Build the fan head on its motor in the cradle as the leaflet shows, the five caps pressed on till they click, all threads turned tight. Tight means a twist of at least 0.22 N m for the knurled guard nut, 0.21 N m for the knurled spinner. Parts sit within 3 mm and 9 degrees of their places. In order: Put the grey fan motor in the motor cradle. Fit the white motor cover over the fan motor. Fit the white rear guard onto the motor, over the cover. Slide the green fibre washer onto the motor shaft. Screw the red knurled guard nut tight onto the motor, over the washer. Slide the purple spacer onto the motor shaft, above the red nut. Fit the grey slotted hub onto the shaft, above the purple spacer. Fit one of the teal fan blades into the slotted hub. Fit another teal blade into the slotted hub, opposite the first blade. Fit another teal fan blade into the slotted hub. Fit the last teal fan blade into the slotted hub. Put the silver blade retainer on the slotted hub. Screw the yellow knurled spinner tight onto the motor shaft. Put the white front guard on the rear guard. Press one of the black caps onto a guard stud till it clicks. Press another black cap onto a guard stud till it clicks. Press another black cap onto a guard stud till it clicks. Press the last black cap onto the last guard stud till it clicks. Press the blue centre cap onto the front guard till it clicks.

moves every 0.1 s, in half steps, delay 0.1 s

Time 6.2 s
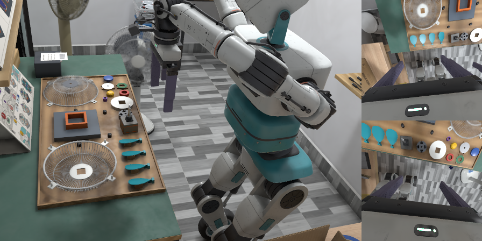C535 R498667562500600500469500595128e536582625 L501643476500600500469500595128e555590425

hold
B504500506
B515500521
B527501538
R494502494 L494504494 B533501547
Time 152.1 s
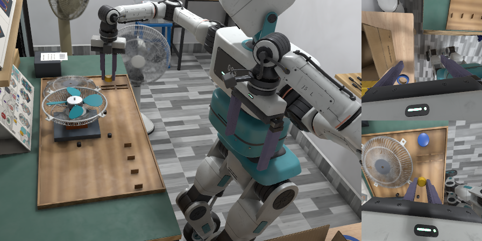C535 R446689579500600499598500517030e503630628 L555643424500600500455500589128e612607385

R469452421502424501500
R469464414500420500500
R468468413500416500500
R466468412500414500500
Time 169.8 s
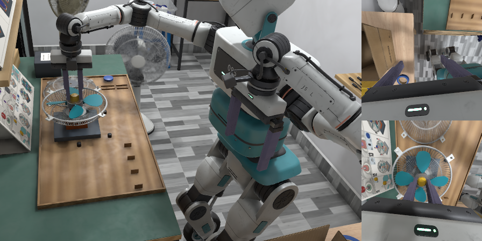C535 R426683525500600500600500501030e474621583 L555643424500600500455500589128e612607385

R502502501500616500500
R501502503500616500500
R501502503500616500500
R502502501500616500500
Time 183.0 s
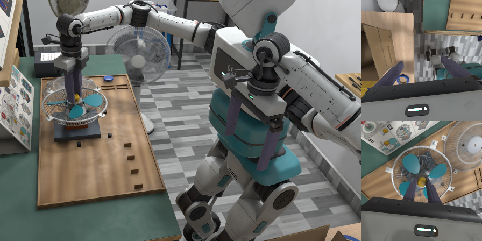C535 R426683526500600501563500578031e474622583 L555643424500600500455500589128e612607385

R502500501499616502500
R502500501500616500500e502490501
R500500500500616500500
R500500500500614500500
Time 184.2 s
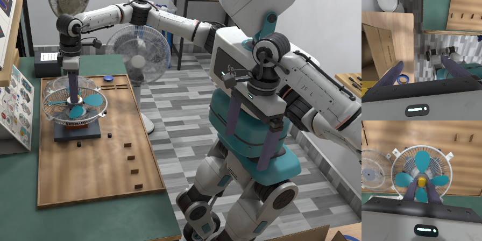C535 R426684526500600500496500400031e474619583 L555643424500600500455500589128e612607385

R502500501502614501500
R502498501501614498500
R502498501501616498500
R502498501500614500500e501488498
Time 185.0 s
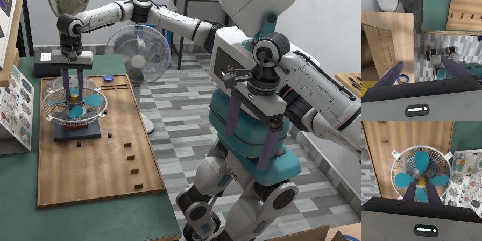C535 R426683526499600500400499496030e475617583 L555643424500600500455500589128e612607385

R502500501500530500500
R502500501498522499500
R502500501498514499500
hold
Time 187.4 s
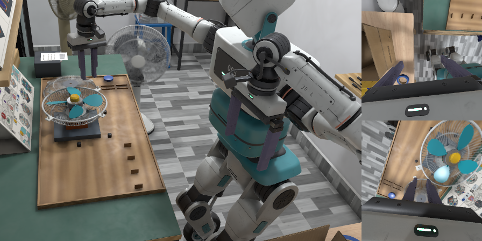C535 R433684564500600499430500429032e488622613 L555643424500600500455500589128e612607385

R508574550502448501500e525522535
R505580529502458501500e513520517
R503568514501474498500
R501548506500490500500
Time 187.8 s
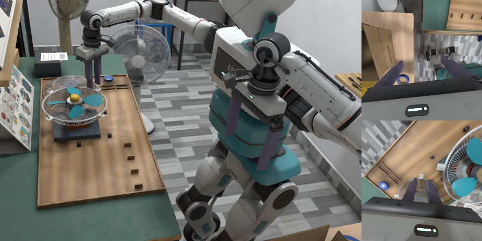C535 R434698570501600500450500413032e491626618 L555643424500600500455500589128e612607385

R500526500
R500510500500500500500
hold
hold
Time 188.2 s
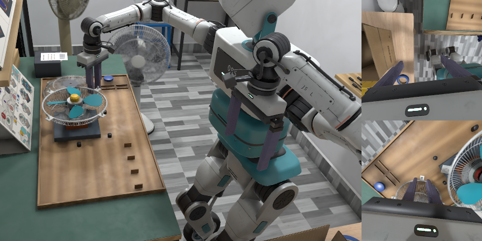C535 R434701570501600500451500413032e491627618 L555643424500600500455500589128e612607385

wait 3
R500522500
R499544497499498502500
R498552499
R500546500
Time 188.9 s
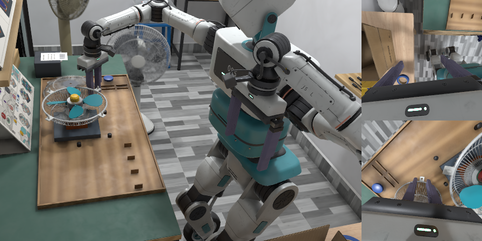C535 R434707570500600500452500412032e491629617 L555643424500600500455500589128e612607385

R502536501
R500526500
R500514500
R500506500
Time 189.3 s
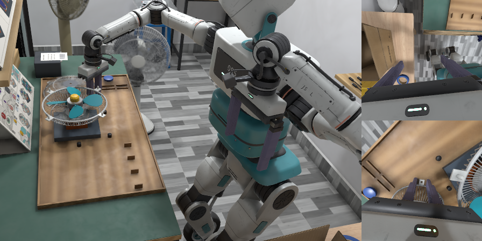C535 R434715569500600500452500412032e490630617 L555643424500600500455500589128e612607385

hold
hold
R500502500500500500468
hold
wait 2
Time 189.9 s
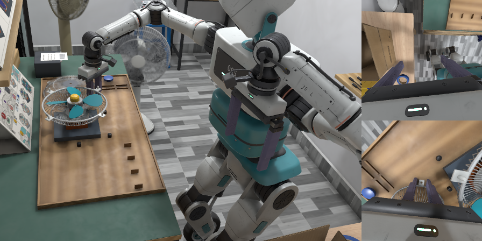C535 R434715569500600500452500412030e490630617 L555643424500600500455500589128e612607385

R500502500500500500500
hold
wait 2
R500484500
R500466500
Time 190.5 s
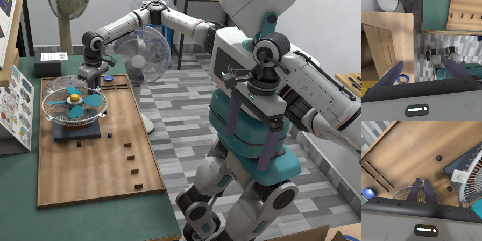C535 R434714570500600500452500412017e490630617 L555643424500600500455500589128e612607385

R498454499
R498450499
R498448499
R500448500
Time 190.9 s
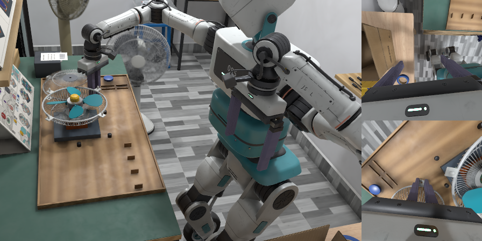C535 R434703570500600500452500412017e491628618 L555643424500600500455500589128e612607385

R500448500
R500450500
R500450496e499482497
R501450491
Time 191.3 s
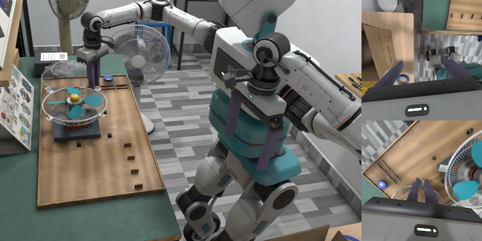C535 R434694570500600500452500412017e492625618 L555643424500600500455500589128e612607385

R505448482
R509450470
R517456451
R521462433
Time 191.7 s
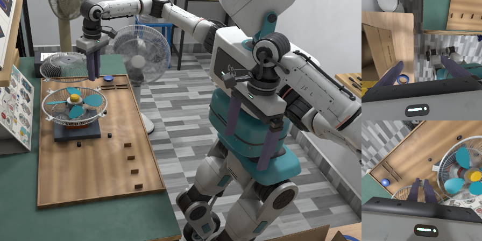C535 R436682563500600500452500412017e490622615 L555643424500600500455500589128e612607385

R524474421500502500500
R526484415
R527488413e474480455
R527490413e476474452
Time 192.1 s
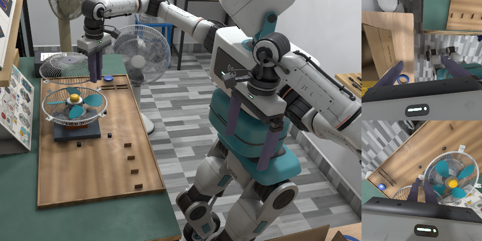C535 R442677545500600500451500413017e484618606 L555643424500600500455500589128e612607385

R527490413
R527490413
R529490414
R526490415
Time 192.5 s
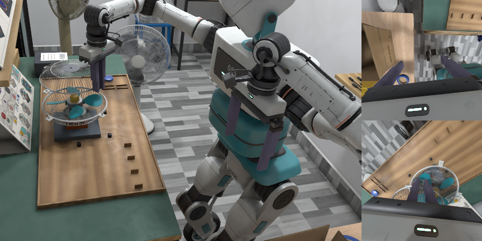C535 R447676528500600500451500413017e479614594 L555643424500600500455500589128e612607385

R525500419
R523512427
R516524453
R507532478
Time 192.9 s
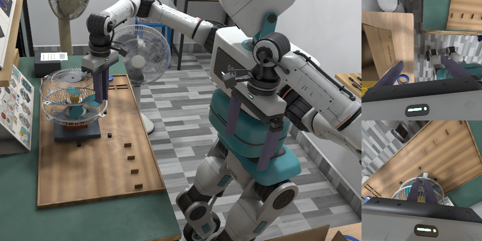C535 R453677511501600500451500413017e475613583 L555643424500600500455500589128e612607385

R502524494
R500510500
hold
R500500500
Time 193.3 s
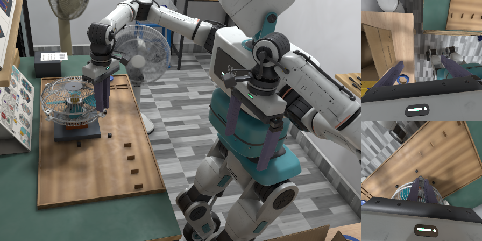C535 R453681510501600500451500413017e475615582 L555643424500600500455500589128e612607385

hold
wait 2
R497508501502502501500
R497516501
R500520500502502501500
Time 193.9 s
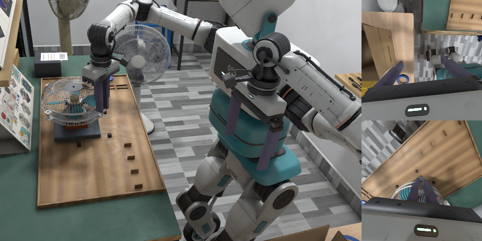C535 R453683510500600500450500413017e475615582 L555643424500600500455500589128e612607385

R500520500
R500518500
R500516500
R500508500
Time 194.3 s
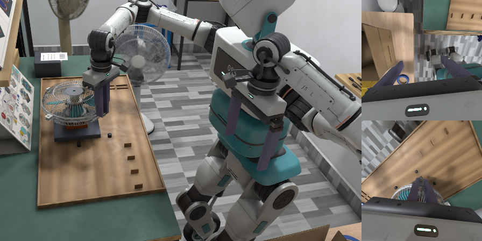C535 R453687510500600500450501413017e474617582 L555643424500600500455500589128e612607385

R500502500
R500500500
hold
hold
R500500500500500500514
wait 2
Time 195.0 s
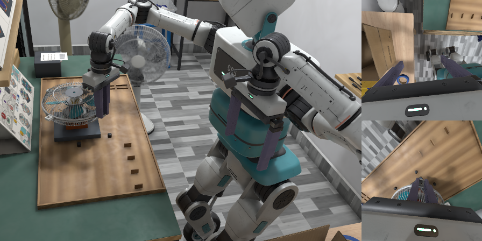C535 R453687510500600500450500413017e474617582 L555643424500600500455500589128e612607385

hold
R500496500
R500470500
R499442502e507468500
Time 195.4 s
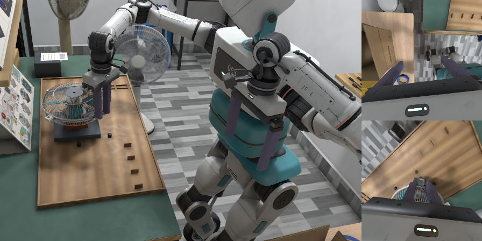C535 R453686510500600500450501413031e475616582 L555643424500600500455500589128e612607385

R498422506498506499500
R501418517498514496492
R499444547494528494500
R497480576494540491500
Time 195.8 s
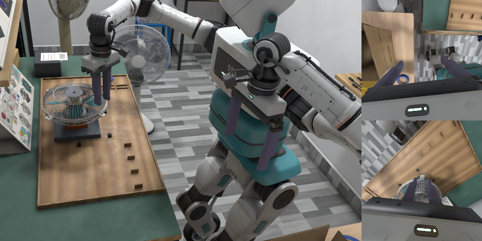C535 R453670513502600499444500417031e477610587 L555643424500600500455500589128e612607385

R495504594490550489500
R493512600487556487500
R493516600486562489500
R493518600485564490500
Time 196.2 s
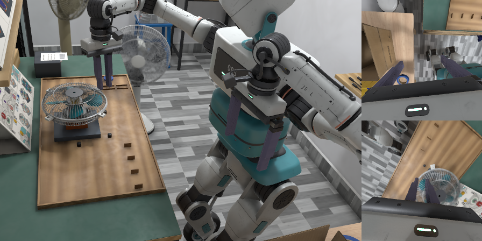C535 R451671533507599488416499446023e486617608 L555643424500600500455500589128e612607385

R491516601484562492500
R489516600484558495500
R489526588486550496500
R490538567489540498500
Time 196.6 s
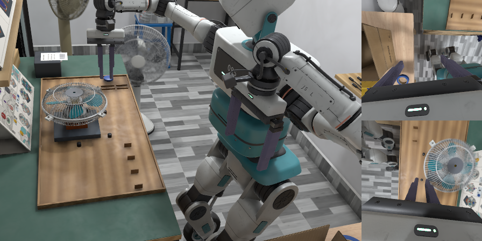C535 R449674555503596473401499489023e501627627 L555643424500600500455500589128e612607385

R492562528494526498500
R495586492497516501500
R496598473
R498594470
